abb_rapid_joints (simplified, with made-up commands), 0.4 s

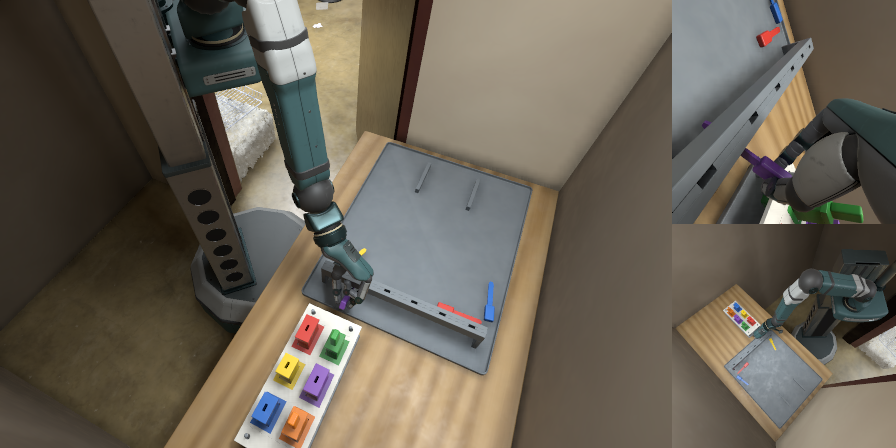R joints 80 61 103 -31 -44, 146 -585 75, -36 -35 -86, 68 -73 1, 2, tips 15 34 124, 16 58 126, 7 44 71. Torso joints 780. Base. Camera 6 -902 828, 20 55 -81, 94 -35 0
MoveAbsJ [80.5,61.2,103.4,-31.2,-43.8], v10, fine, tool0;
g_MoveTo 2.0;
Set_thumb [15.0,33.7,124.3];
Set_index [15.8,57.8,125.8];
Set_middle [6.5,43.6,70.7];
Set_torso [780.0];
Set_base [0.0,0.0,0.0];

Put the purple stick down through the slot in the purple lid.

MoveAbsJ [77.8,54.9,111.1,-34.8,-48.0], v150, fine, tool0;
g_MoveTo 0.0;
Set_thumb [15.1,36.4,124.4];
Set_index [16.4,55.7,125.6];
Set_middle [6.5,43.4,71.2];
